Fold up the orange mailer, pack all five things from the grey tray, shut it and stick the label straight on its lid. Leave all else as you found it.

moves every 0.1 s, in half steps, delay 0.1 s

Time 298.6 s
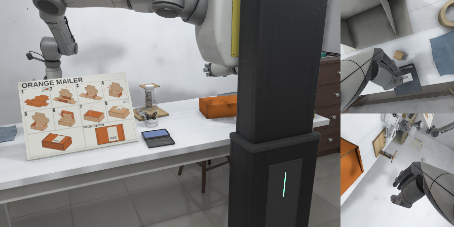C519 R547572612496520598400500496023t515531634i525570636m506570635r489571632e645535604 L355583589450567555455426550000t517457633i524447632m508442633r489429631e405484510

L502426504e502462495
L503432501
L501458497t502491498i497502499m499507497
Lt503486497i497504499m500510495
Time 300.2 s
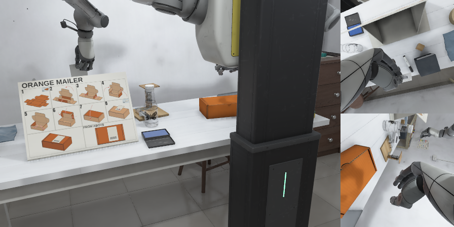C519 R563573617494551586400502492031t515527634i525574636m506575636r489575632e665513601 L392556600449563559461422549000t518455631i524445631m508440634r489429631e406467507

R544498516474498497500 L609492521502504504500
R542498517474498497500 L609494521504504503500
R543498519474498497500e530438476 L608496519504504503500
R542498517476498497500e527440478 L606496518502504504500
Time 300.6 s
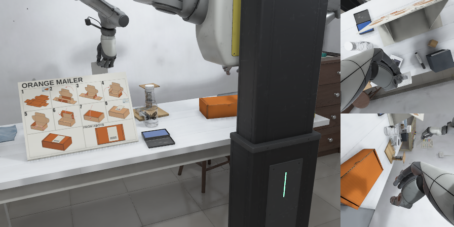C519 R573573621495569573401503490031t515527634i525574636m506575636r489575632e677495594 L419554606449560562465420548000t518455631i522444632m507442634r489429631e409467516

R542498517476498497500e524446477 L607496520502504504500e526496565
R540498518474498497500e520454477 L608496519502504504500e531498570
R540500518474498497500e513456482 L608494519502506504500
R538504517474498497500 L607494517502506504500
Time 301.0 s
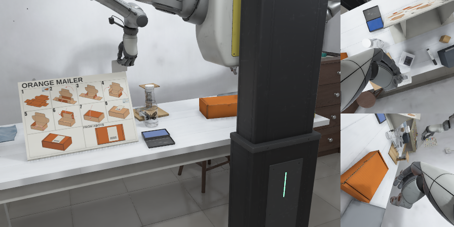C519 R582574625495581559401503488031t515527634i525574636m506575636r489575632e681485589 L442554610449557564469418549000t518455631i522444632m507442634r489429631e415466531

R533506517474498497500 L607496517504504503500
R527510518474498497500 L607498517504504503500
R523516520476500497500 L606500514502504504500
R519520520476500497500 L606504509502504504500
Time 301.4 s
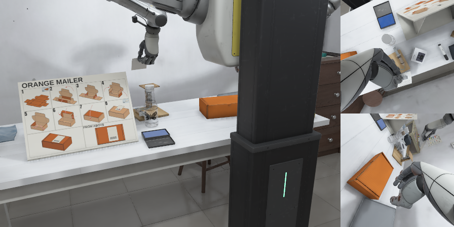C519 R588577628496591542401502486031t515527634i525574636m506575636r489575632e680478589 L465553614449554567473416548000t518455631i522444632m507442634r489429631e425468546

R517522521476498497500 L608510506504506503500
R514524520476498497500 L608514501504506503500e573514573
R513526521476498497500 L607516500504506503500e578516570
R511526521476498497500 L605516499503506505500
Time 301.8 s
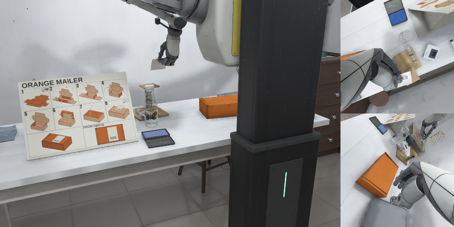C519 R591582632497596527401501484031t515527634i525574636m506575636r489575632e675474594 L486556616450552569477415547000t518455631i522444632m507442634r489429631e436470558

R513526521476498497500 L606516498503504505500
R512526519475498495500e449504541 L606516498504504503500
R512526519473498496500e451518540 L606518496504506503500
R513526521476498497500e455524536 L606518496502506504500
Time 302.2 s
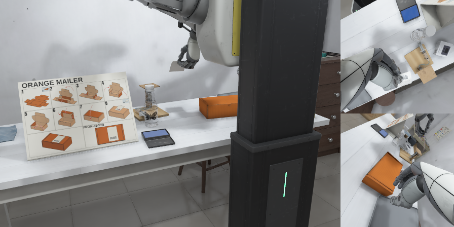C519 R595589636499600506402500482031t515527634i525574636m506575636r489575632e663474604 L512560616451548572482413546000t518455631i522444632m507442634r489429631e460476574

R510524520479498497500e462530531 L606518498502506504500
R507516510485500496500e476522519 L606520498504504504500
L606522496504504504500
L603528495504506503500
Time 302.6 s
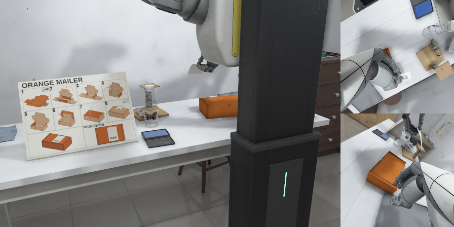C519 R597593639500600494402499482031t515527634i525574636m506575636r489575632e659478608 L535565616451545575487411544000t518455631i522444632m507442634r489429631e483482582

L599536497504506503500
L596546499502504504500
L592552501501504502500e597570498
L592556501503506501500e579602487
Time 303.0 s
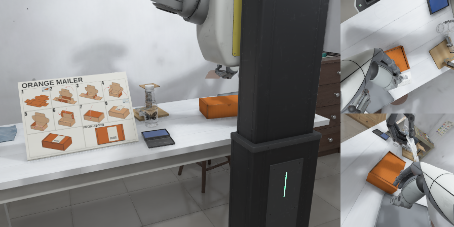C519 R597593639500600495402499482031t515527634i525574636m506575636r489575632e659478608 L557574617451542576491411544000t518455631i522444632m507442634r489429631e504493583

L582558499503506501500e567622477
L550556497e544604476
L514550497e516566483
L496530497
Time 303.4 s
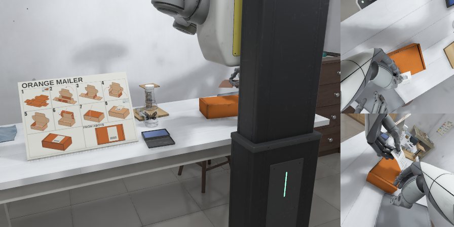C519 R597593639500600495402499482031t515527634i525574636m506575636r489575632e659478608 L569585617452541577493410543000t518455631i522444632m507442634r489429631e513510579

L495510498502502499500
hold
hold
hold
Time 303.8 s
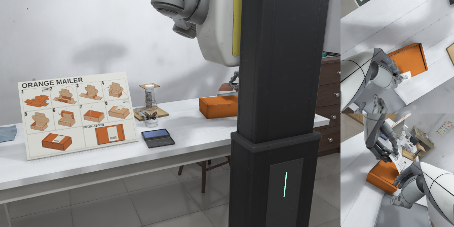C519 R597593639500600495402499482031t515527634i525574636m506575636r489575632e659478608 L568588617453541578493410543000t518455631i522444632m507442634r489429631e514514578

hold
R496498497 L496498497
R496496496 L494500496
hold
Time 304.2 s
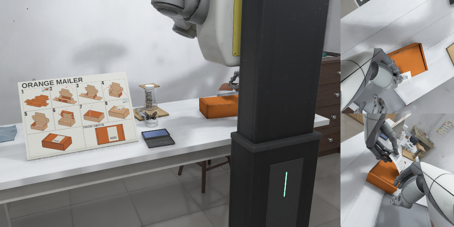C519 R596593639500600495402499482031t515527634i525574636m506575636r489575632e659478608 L568588617453541578493410543000t518455631i522444632m507442634r489429631e513514578

hold
hold
L497504495497496495500
L494510492494492492500
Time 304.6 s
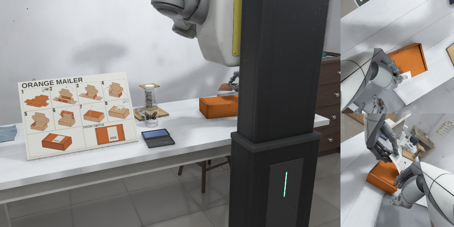C519 R596593639500600495402499482031t515527634i525574636m506575636r489575632e659477608 L568588617453541578492410543000t518455631i522444632m507442634r489429631e513514578

L491512491492492488500
L492512493492494488500
L495518494495496494500
L499520494
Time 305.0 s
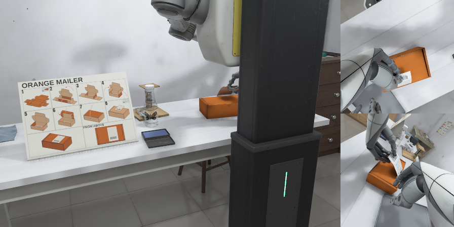C519 R596593639500600495402499482031t515527634i525574636m506575636r489575632e659477608 L566592615452550572483414548000t518455631i522444632m507442634r489429631e509517578

L502520490e504522491
L502520486e504530489
L500522487e500536487
L499520489e501532488
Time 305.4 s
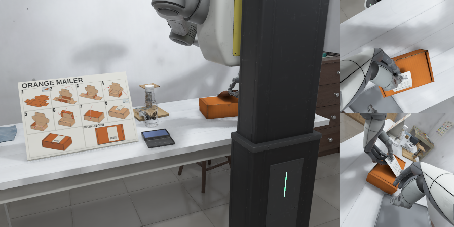C519 R596593639500600495402499482031t515527634i525574636m506575636r489575632e659477608 L567596614452550572483414548000t518455631i522444632m507442634r489429631e509521576

L498512492
hold
hold
R464500491e488520511
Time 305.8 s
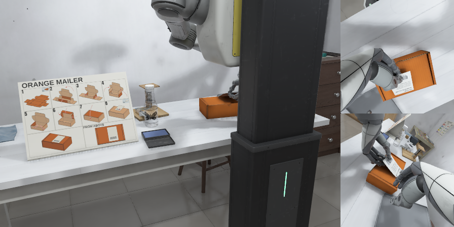C519 R596593639500600495402499482031t515527634i525574636m506575636r489575632e659477608 L567599613452549572483414548000t518455631i522444632m507442634r489429631e509525575

R426502486e479530517
R410504482
R411504484
R413510483501498502500
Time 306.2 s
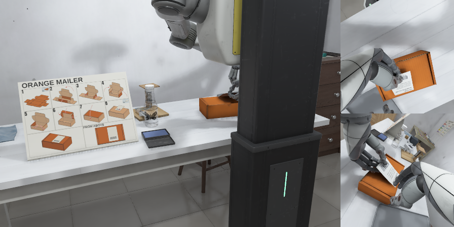C519 R579594636501600495402500482031t515527634i525574636m506575636r489575632e652482612 L567599613452550572483414548000t518455631i522444632m507442634r489429631e509525575

R419518482
R429538484 L500498500
R444550486
R469544491 L499498503
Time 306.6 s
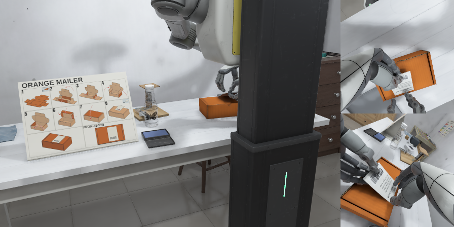C519 R564602633500600494402499481031t515527634i525574636m506575636r489575632e641490617 L567599613452550572483414548000t518455631i522444632m507442634r489429631e510525575

R489526496
R501518497
R501514497 L499498498
R501514497
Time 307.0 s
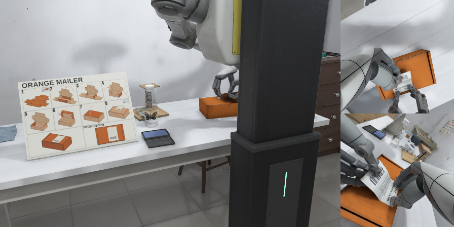C519 R563605633500600495402499481031t515527634i525574636m507575635r489575632e640493617 L567599614452549572483414548000t518454631i522444632m507442635r489429631e510524575

hold
Rt500501500
hold
Lt504481492i500504499m500503498
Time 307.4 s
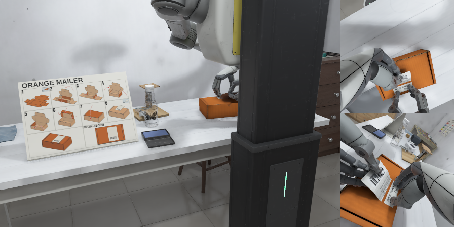C519 R563605633500600495402499481032t515526634i525574636m506574635r489575632e640493618 L567599614452549572483414548000t518454631i522444632m507442635r489429631e510525575

Lt501494497i501501500m500501499
Rm500500501 Lt500501500i500499500m499500500
Lt500503500i500499500m500501500r500499500
Lm500500499r500498500
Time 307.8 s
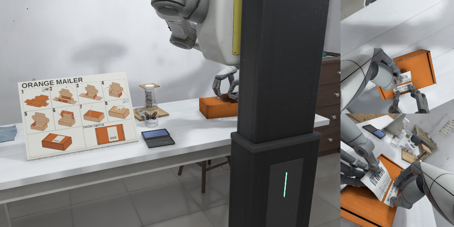C519 R563605633500600495402499481032t515526634i525574636m506574635r489575632e640493617 L567599614452549572483414548000t518455632i523442633m506440635r489429631e510525575

Rt500502500 Lt500502500i500499500r500498500
Lt500503500i499496500m500497500r500496500
L499498498t499507501i500490501m500491500r500494500
Lt499508502i501487502m500490500r500496500
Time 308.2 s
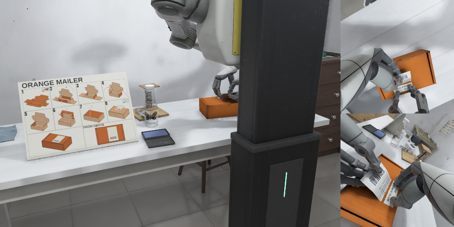C519 R562605633500600495402499481032t515526634i525574636m506574635r489575632e640493618 L567599614452549572483414548004t517459632i522439633m507438635r489425631e510525575

Lt499507502i502487502m500494500r500499500
Rm500500502 Lt499505502i502490502m500499501r500502500
Rt500503500 Li502493501
Li501502500r500503500
